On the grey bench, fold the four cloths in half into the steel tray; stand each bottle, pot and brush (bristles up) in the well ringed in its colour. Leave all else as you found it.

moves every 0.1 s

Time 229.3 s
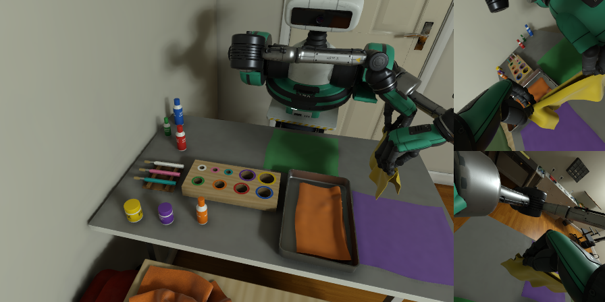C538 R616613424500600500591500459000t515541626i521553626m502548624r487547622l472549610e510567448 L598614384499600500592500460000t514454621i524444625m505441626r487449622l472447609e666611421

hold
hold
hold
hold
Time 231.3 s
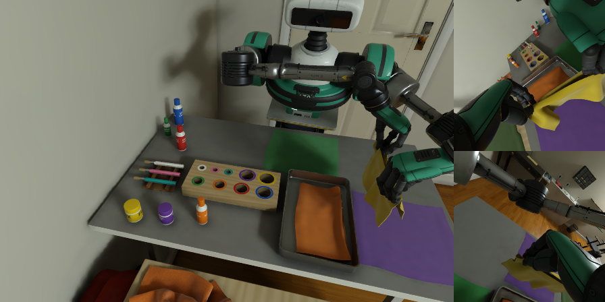C538 R603615406500600500596499473000t515541626i521553626m502548624r487547622l472549610e504578446 L590616363500600500596501473000t514454621i524445625m505441626r487449622l472447609e652608413

R486503483500496501500 L490504482500496500500
R486504484500497500500 L489505483
R485507485 L487507485499499499500
R484508487500499500500 L485507487
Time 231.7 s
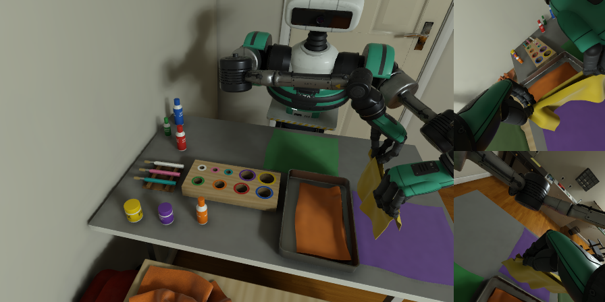C538 R597617399500600500597500476000t515541626i521553626m502548624r487547622l472549610e502582445 L586618356500600501597500476000t514454621i524445625m505441626r487449622l472447609e645607410

R483509489 L484509489
R483510491e489504503 L483510492
R482511493 L483510494
R481511496 L482510497
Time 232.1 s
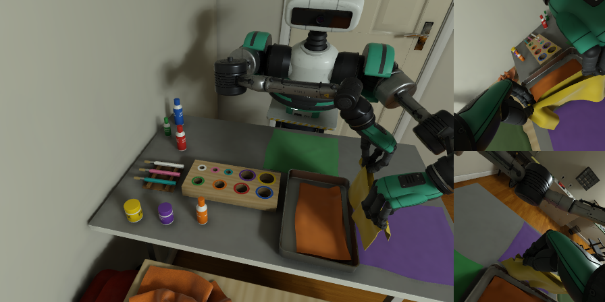C538 R591621395500600500597500477000t515541626i521553626m502548624r487547622l472549610e498584446 L580622352500600500597500477000t514454621i524445625m505441626r487449622l472447609e639606409

R481512500 L481511500
R481511502 L481511503
R481511504 L482511504
R481511505 L482511505
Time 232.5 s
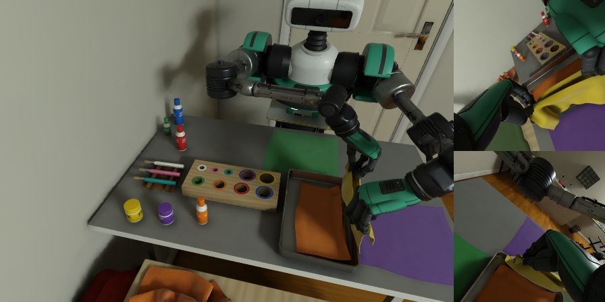C538 R582626395500600499597500477000t515541626i521553626m502548624r487547622l472549610e492587448 L571627352500600500597500477000t514454621i524445625m505441626r487449622l472447609e635608409

R481512505 L481511505
R481512505 L481511504
R481512504 L482511504
R484510504e487503507 L485510504
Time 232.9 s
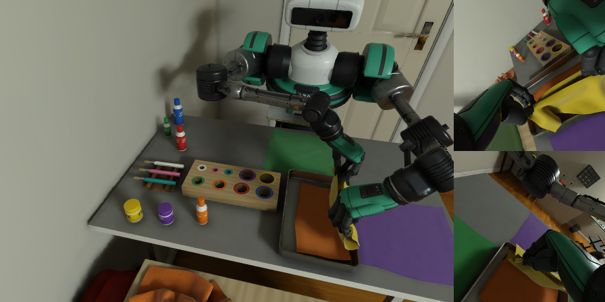C538 R574631397500600499597500477000t515541626i521553626m502548624r487547622l472549610e484591451 L564631354500600500597500477000t514454621i524445625m505441626r487449622l472447609e632611409

R487509504e489501506 L488508503
R491505503 L491506502
R494504502 L494504502
R497501501 L497501501
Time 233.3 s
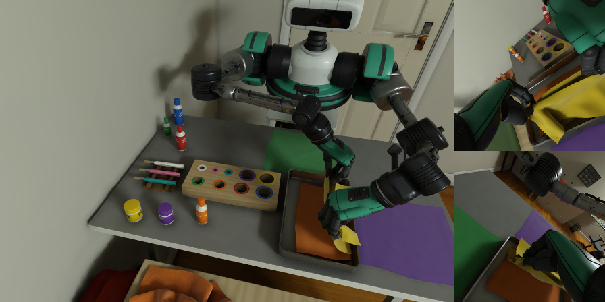C538 R570634398500600499597500477000t515541626i521553626m502548624r487547622l472549610e481591453 L560634355500600500597500477000t514454621i524445625m505441626r487449622l472447609e630612409

R499501501
hold
hold
R500499500
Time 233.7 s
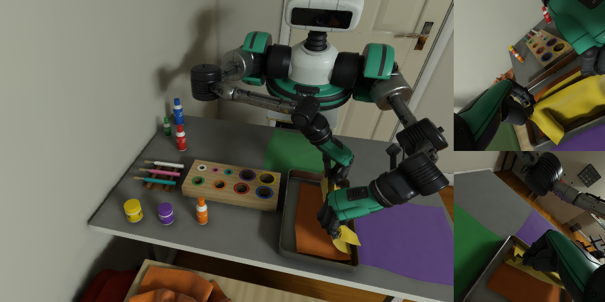C538 R569634398500600500597500477000t515541626i521553626m502548624r487547622l472549610e481591453 L559635355500600500597500477000t514454621i524445625m505441626r487449622l472447609e630612409

hold
hold
hold
hold
hold
hold
hold
hold
hold
hold
L500500500
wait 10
R499501501 L499500500
R497502501 L497501501e501498500
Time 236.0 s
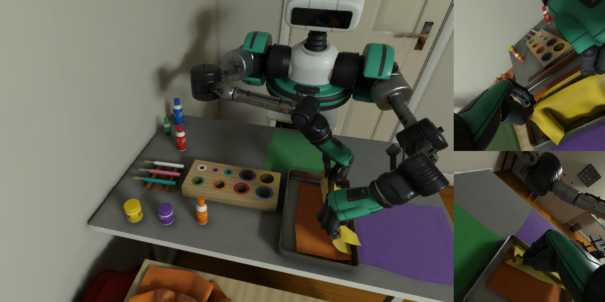C538 R569634398500600499597500477000t515541626i521553626m502548624r487547622l472549610e481591453 L559635355500600500597500477000t514454621i524445625m505441626r487449622l472447609e630612409

R495503501 L495503501
R493503502501500500500 L493503501
R492505503 L491505502
R490506503 L490506503
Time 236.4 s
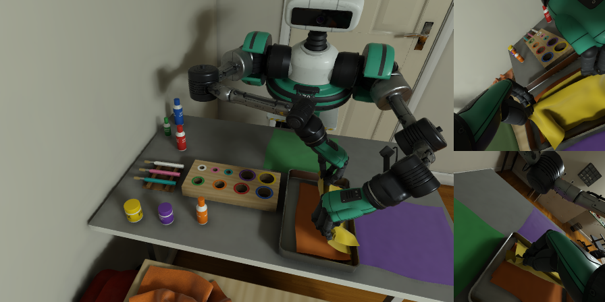C538 R566636399500600500597500477000t515541626i521553626m502548624r487547622l472549610e479592454 L556637356500600500597500477000t514454621i524445625m505441626r487449622l472447609e629612409

R489506503 L489507503
R489506502 L489506502500500501500
R489506502 L489506502
R490507503 L490506502
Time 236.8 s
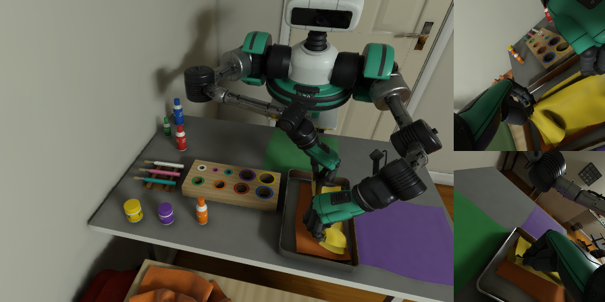C538 R562639399500600500597500477000t515541626i521553626m502548624r487547622l472549610e475594457 L552639357500600500597500477000t514454621i524445625m505441626r487449622l472447609e626614409

R490507503 L490507502
R490507503 L490507502
R490507503 L490507503
R490507503 L490507503
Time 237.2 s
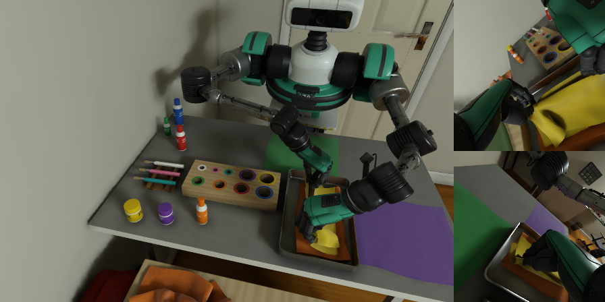C538 R558642400500600500597500477000t515541626i521553626m502548624r487547622l472549610e472596459 L548642358500600500597501477000t514454621i524445625m505441626r487449622l472447609e624615409

R490507503 L490508503
R490507503 L490508502
R492507503 L491507501
R494506502 L493505501
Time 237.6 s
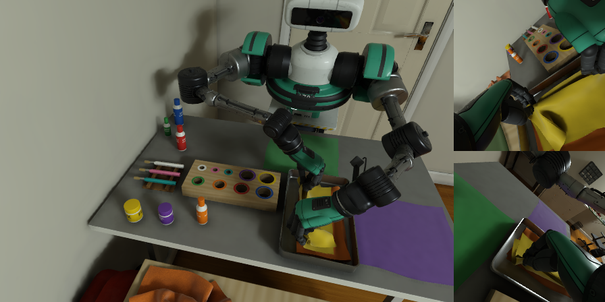C538 R554645401500600500597500477000t515541626i521553626m502548624r487547622l472549610e470598461 L544646359500600500597500477000t514454621i524445625m505441626r487449622l472447609e621616410

R495504501 L495503501
R497503501e498498502 L497502501
R498501501
hold
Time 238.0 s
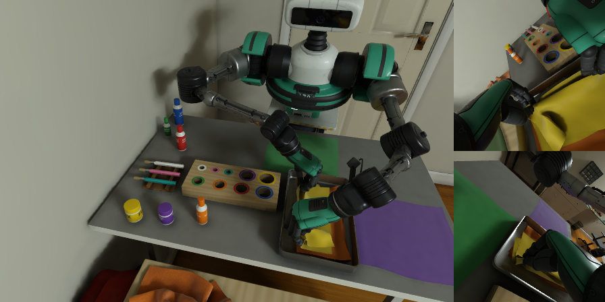C538 R553646401500600500597500477000t515541626i521553626m502548624r487547622l472549610e469598462 L543647359500600500597501477000t514454621i524445625m505441626r487449622l472447609e620616410

R500500501
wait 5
Rt505543476i497474487m503492495r500501500 Lt506472483i495520491m500512494l500499500
Rt503527487i498486493m502499497r500507500l499506500 Lt504485492i496511495m499506496r500495500l500495500
R500499501t501501497i499504499m501512500r499518502l499514501 Lt502506501i497497499m499497499r500492499l500488500
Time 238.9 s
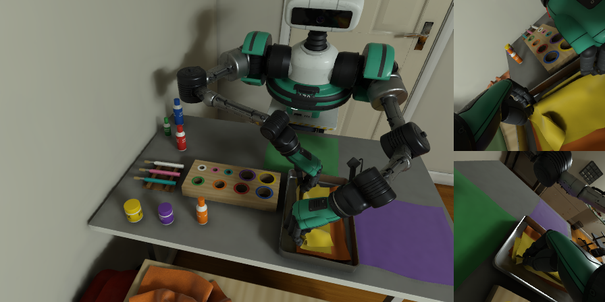C538 R552646401500600500597500477000t516542626i521554627m504550625r487549622l472550609e469598462 L543647359499600500597501477000t514454621i524445625m504441626r487448622l472446609e620616410

Rt499485499i500511499m500512500r500518500l500516500 L499499500t501518503i497489500m500492500r500488500l500486500
Rt500482499i501515499m500516501 Lt502521503i498488500m500492500r500491500
Rt500484500i501511499m500513501r501506499l501506499 Li499491501r500491500l500494500
Rt500494500i500504500m500506501l501505500 Lt500506500i500497500m500498500
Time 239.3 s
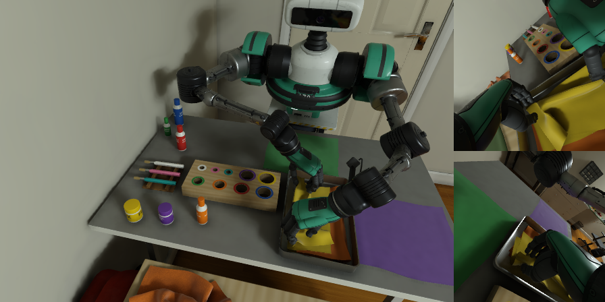C538 R552646402500600500597500477026t515527624i521568625m504567625r487566622l472566609e469598462 L542646359499600500597501477026t515474624i521432625m504432625r487436621l472432609e620616410

Ri500499500 Lt500501500
Rt500501500l500502500 Lt500499500
R500499500t500501500m500499500
L500499501m500501500
R499498500 L500498501
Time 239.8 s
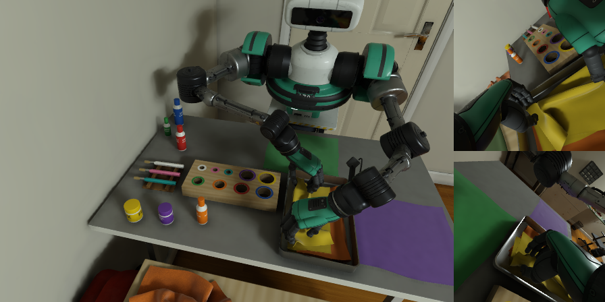C538 R552646402500600500597500477027t515526624i521568625m504567625r488568622l472570609e469598462 L542646359499600500597501477026t515474624i521432625m504432625r487432621l472431609e620616410

L500498501500499499500
R499498501 L499498500
hold
hold
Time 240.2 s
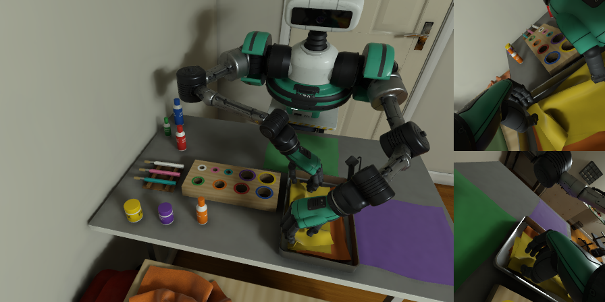C538 R552645402500600500597500477026t515526624i521568625m504567625r488568622l472570609e469598463 L542646359500600500597500478026t515474624i521432625m504433625r487432621l472431609e620616410

L500499501
hold
R500499500500500499500
hold
hold
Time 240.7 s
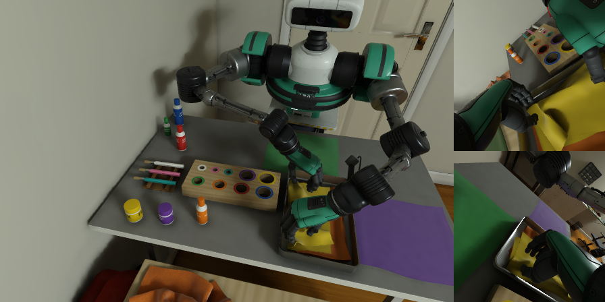C538 R552645402501600500597500477026t515526624i521568625m504567625r488568622l472570609e468598463 L542646359500600500597500478026t515474624i521432625m504433625r487432621l472431609e620616410

R501498501 L501498501
R501495501 L503496503
R502492502 L505494504
R503490503500500501500 L507493505500501500500
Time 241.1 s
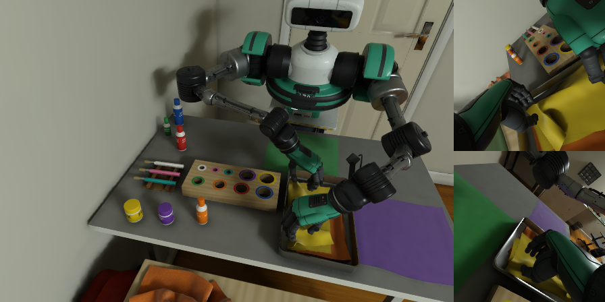C538 R552644402501600500597499477026t515526624i521568625m504567625r488568622l472570609e468597463 L543645360500600500597500478026t515474624i521432625m504433625r487432621l472431609e621616410

R503490506 L509492507
R503490509 L511493510
R503492513 L513495511
R503494515 L513498511
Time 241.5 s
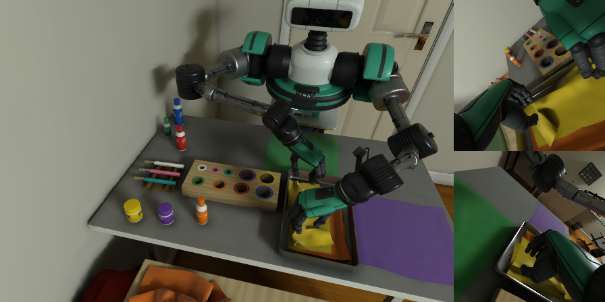C538 R554640406500600500597500477026t515526624i521568625m504567625r488568622l472570609e467595464 L547642364500600500597500477026t515474624i521432625m504433625r487432621l472431609e627617410

R502496517 L513499511
R502497517 L514501512500500500500
R503497517e494495507 L514500512e521504504
R503497517e493494507 L514501512
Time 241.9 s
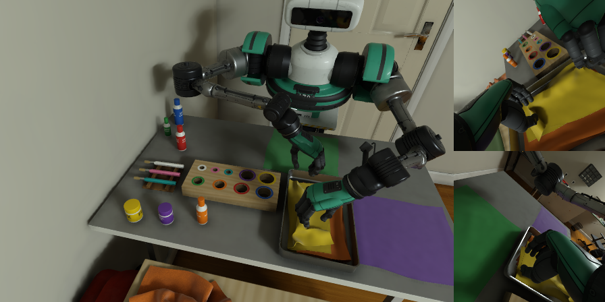C538 R555639412500600500597500477026t515526624i521568625m504567625r488568622l472570609e465594466 L553642368500600499597500477026t515474624i521432625m504433625r487432621l472431609e635620412

R502497517 L514500511
R502497518 L513501511
R502497517 L513500511
R503497517 L513501512
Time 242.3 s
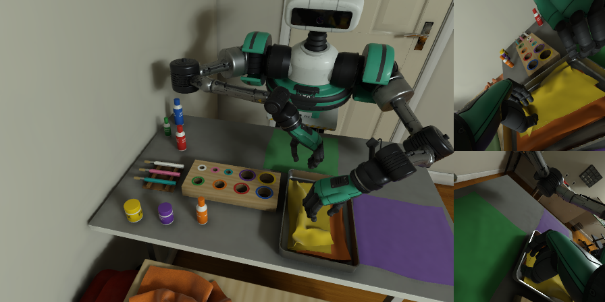C538 R555638419500600500597500477026t515526624i521568625m504567625r488568622l472570609e463593469 L558642372500600499597500477026t515474624i521432625m504433625r487432621l472431609e642622414

R503497517 L512502511
R503497517 L511504509
R503498517 L508509506
R503498517 L505512504
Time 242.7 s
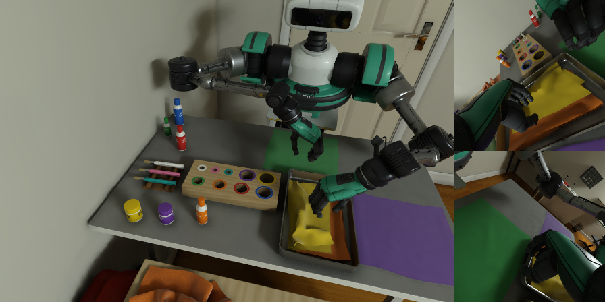C538 R557637425500600500597500477026t515526624i521568625m504567625r488568622l472570609e461592471 L563644376500600500597500477026t515474624i521432625m504433625r487432621l472431609e647624416

R503499515 L503513502
R503499512e497496504 L502512501
R502500509e498496503 L501510500
R502500507 L500507500
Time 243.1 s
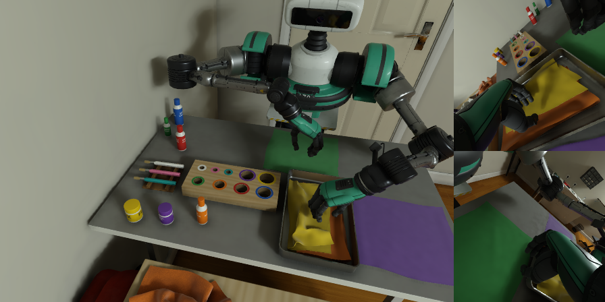C538 R558636431500600500597500477026t515526624i521568625m504567625r488568622l472570609e460591473 L564649377500600500597500477026t515474624i521432625m504433625r487432621l472431609e649625418

hold
hold
hold
R500499501
hold
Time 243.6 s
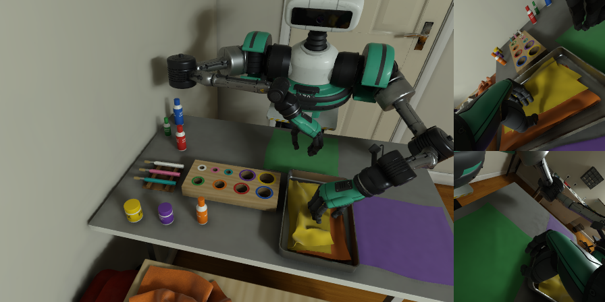C538 R558637432500600500597500477026t515526624i521568625m504567625r488568622l472570609e460591473 L564650377500600500597500477026t515474624i521432625m504433625r487432621l472431609e649626418

hold
L500499500
hold
R500500500
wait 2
L500500499
L499500498
L499500496
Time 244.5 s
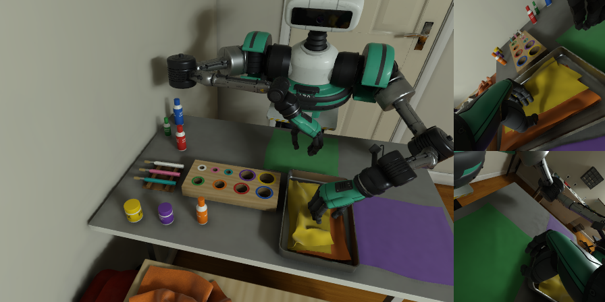C538 R558637432500600500597500477026t515526624i521568625m504567625r488568622l472570609e460591473 L563650376500600500597500477026t515474624i521432625m504433625r487432621l472431609e648626418

L499499495
L499499493
L498500492
L498500491
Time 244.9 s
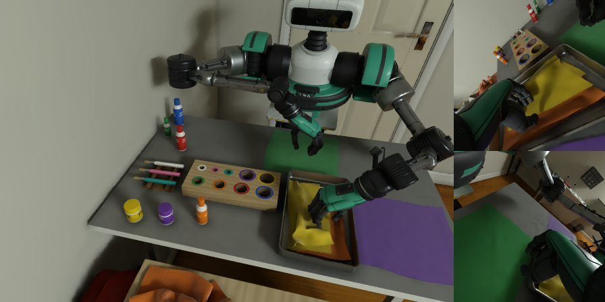C538 R558637432500600500597500477026t515526624i521568625m504567625r488568622l472570609e460591473 L563650374500600500597500477026t515474624i521432625m504433625r487432621l472431609e646625417

L498500491
L498500491
L498500491
L497500491
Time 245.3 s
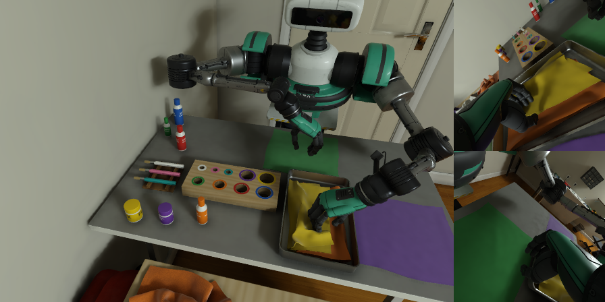C538 R558637432500600500597500477026t515526624i521568625m504567625r488568622l472570609e460591473 L562650370500600500597500477026t515474624i521432625m504433625r487432621l472431609e643624415

L498500491
L498500491
L498500491
L498500491
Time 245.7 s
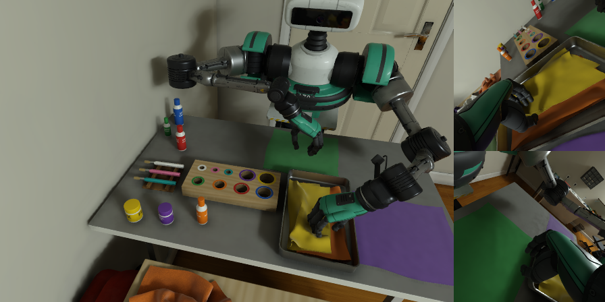C538 R558637432500600500597500477026t515526624i521568625m504567625r488568622l472570609e460591473 L561651367500600500597500477026t515474624i521432625m504433625r487432621l472431609e640623414

L498500491
L498500491
L498500491
L498500492
